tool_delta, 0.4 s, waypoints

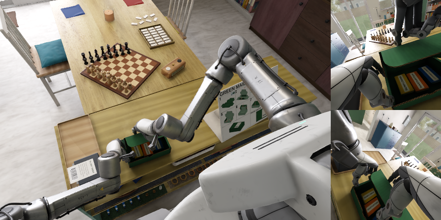R -47 860 442, 1 100 -1, -79 1 61, 57, tips 11 2 134, 15 104 135, 7 47 81, -11 43 71. L -133 952 417, 31 94 14, 46 -2 -89, 39, tips 12 -12 133, 16 -86 135, 7 -47 75, -11 -44 66. Base. Camera 1779, 5 82 58, 100 -6 0

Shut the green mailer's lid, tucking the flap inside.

R510484513508499499497t500500500i502492501m500500500r500500499 L496501510500500500485t500495501i499501501m500500500r500500501 B500500500
